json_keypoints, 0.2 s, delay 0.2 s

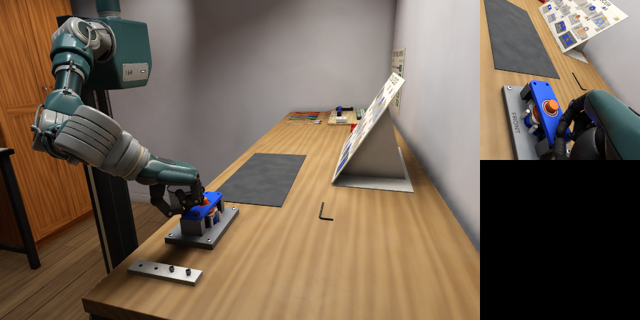R 540 -445 56, 11 14 -98, 65 74 18, 0, tips 17 37 106, 20 54 109, 6 44 70, -10 41 63, -22 40 56. Base. Camera 832 -896 318, -35 89 -30, 94 35 -6
{"arm": {"points": [526.9, -461.2, 174.4, 533.7, -452.0, 54.6, 546.7, -437.2, 58.1], "thumb": [16.7, 37.0, 106.4], "index": [19.9, 54.0, 108.9], "middle": [6.3, 43.9, 69.7], "ring": [-9.7, 41.0, 62.6], "little": [-21.7, 40.5, 56.5]}, "base": [0.0, 0.0, 0.000]}

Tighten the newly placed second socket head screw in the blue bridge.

{"arm": {"points": [526.9, -461.2, 172.9, 533.1, -452.6, 52.9, 547.0, -436.7, 56.7], "thumb": [19.8, 34.3, 105.4], "index": [17.9, 58.7, 108.1], "middle": [6.3, 43.9, 69.8], "ring": [-9.8, 41.0, 61.9], "little": [-21.4, 40.5, 56.0]}, "base": [-0.1, 0.0, 0.000]}
